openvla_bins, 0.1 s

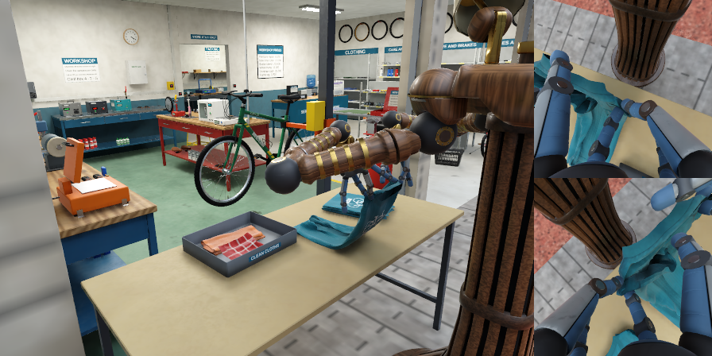R 567 18 1561, 3 99 -15, -65 14 75, 0, tips 0 -11 181, 115 0 177, 1 9 182, -115 0 177. L 401 67 1413, 45 87 19, 24 9 -97, 1, tips 0 9 180, 124 0 174, 0 -11 181, -115 0 177. Base. Camera 789, -3 -96 -29

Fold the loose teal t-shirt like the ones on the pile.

129 117 124 125 128 127 0 128 128 128 128 128 128 128 128 128 128 128 128 129 117 124 127 129 126 0 128 128 128 128 128 128 128 128 128 128 128 128 128 128 128
